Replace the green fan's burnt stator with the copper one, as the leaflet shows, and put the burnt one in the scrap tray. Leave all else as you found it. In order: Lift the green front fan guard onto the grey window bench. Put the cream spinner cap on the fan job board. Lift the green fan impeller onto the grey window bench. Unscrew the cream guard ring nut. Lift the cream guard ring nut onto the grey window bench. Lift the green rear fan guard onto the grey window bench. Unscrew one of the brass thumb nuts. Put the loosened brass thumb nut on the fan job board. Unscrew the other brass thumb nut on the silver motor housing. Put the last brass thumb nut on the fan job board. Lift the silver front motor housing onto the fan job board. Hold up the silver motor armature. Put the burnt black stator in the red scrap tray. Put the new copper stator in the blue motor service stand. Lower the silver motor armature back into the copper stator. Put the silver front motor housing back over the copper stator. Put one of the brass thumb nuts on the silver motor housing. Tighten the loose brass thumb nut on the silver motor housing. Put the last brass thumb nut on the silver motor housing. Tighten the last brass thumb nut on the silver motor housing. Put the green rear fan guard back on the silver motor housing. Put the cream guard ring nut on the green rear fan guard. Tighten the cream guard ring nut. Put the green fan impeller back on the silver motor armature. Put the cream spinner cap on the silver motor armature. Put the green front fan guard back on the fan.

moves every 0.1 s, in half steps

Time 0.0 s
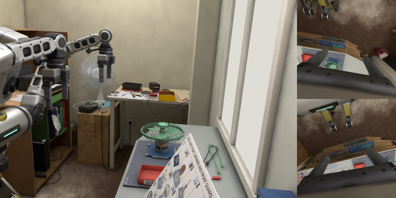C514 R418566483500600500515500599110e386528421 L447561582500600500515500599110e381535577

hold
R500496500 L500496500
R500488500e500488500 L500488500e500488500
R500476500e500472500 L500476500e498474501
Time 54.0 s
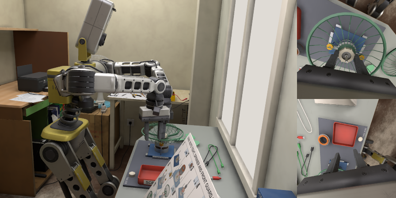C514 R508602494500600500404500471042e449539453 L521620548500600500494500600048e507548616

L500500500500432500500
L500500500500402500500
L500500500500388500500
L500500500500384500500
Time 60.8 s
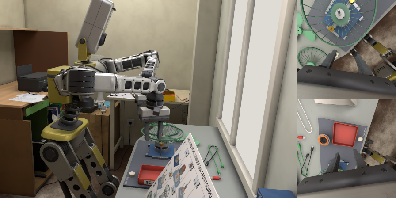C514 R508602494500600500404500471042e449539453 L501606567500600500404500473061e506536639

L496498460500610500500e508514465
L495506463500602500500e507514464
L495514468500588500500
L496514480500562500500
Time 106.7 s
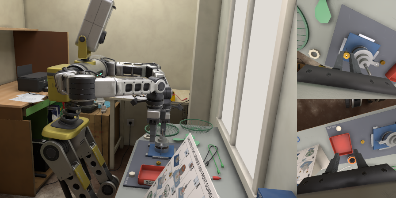C514 R508602494500600500510500599045e450543452 L523625562500600500516500401019e509554631

L500500500500378500500
L500500500500378500500
L502500499500380500500
L502500499500380500500e500494500
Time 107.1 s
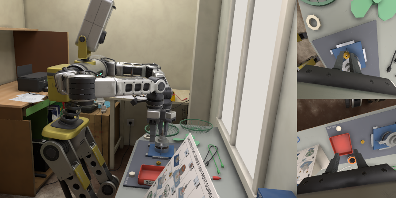C514 R508602494500600500510500599045e450543452 L523625562500600500587500450019e509554631

L502500499500386500500
L502500499500428500500
hold
hold
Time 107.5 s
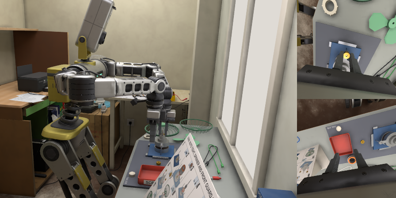C514 R508602494500600500510500599045e450544452 L523625562500600501600500491019e509554630

hold
L502500499500514500510
R500500500 L502500499500536500509
L500500500500572500500
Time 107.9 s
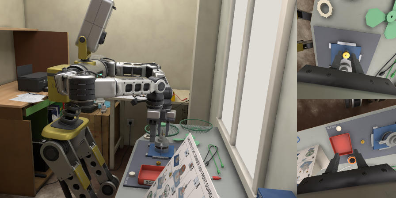C514 R508602494500600500510500599045e450544452 L523625562500600501596500473028e509554630

L498500501498604501500
L498500501498618501500
L500500500500620500500
L500500500499620498500
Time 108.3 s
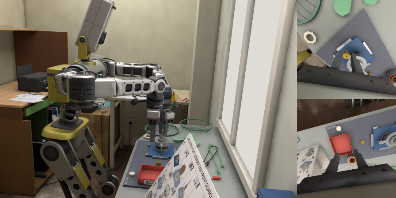C514 R508602494500600500510500599045e450544452 L523625562500600500542500409028e509554631

L499500498500622500500
L500500500500622500500
L502500499500620500500e500494497
L500500500500620500500
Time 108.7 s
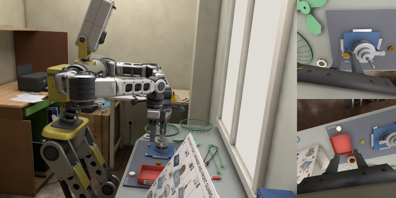C514 R508602494500600500510500599045e450544452 L523625562500600500456500410028e509554631

L500500500500622500500
L500500500500622500500
L500500500500620500500
L500500500500620500500
